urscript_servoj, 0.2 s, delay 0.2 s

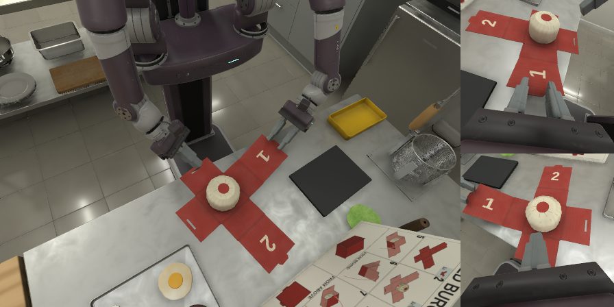R joints 23 11 45 116 111 42 10, 419 -191 101, 56 44 -70, 62 -79 0, 0. L joints 7 13 66 76 -104 -49 -146, 448 68 77, 20 -72 -66, -96 -27 1, 33. Torso joints 733. Base. Camera 744 -300 714, -43 29 -85, 47 88 6
servoj([0.4031, 0.1871, 0.7918, 2.0245, 1.9454, 0.7326, 0.1788]) # right
rq_move(255) # right
servoj([0.1155, 0.2216, 1.1596, 1.3192, -1.8066, -0.8627, -2.5452]) # left
rq_move(165) # left
set_torso([0.733])
set_base([0.000, 0.000, 0.0000])

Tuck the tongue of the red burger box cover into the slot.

servoj([0.0608, 0.1450, 1.1043, 1.3792, -1.8358, -0.8458, -2.4361]) # left
rq_move(171) # left
set_base([0.000, 0.000, 0.0001])
